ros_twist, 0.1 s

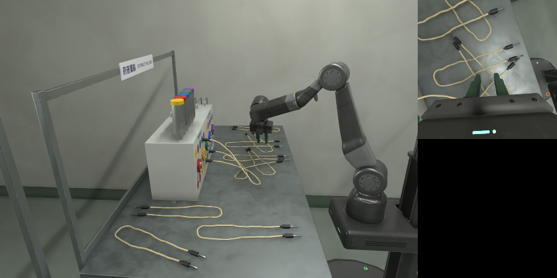R 477 -326 126, -8 -32 -94, -96 26 0, 30. Base. Camera 547 1106 686, 14 -92 -36, -99 -13 -5

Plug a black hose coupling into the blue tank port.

twist: {linear: {x: -0.116, y: -0.003, z: -0.008}, angular: {x: 0.15, y: -0.04, z: -1.17}}
gripper: {position: 0.030}
cmd_vel: {linear: {x: 0.000, y: 0.000}, angular: {z: 0.00}}
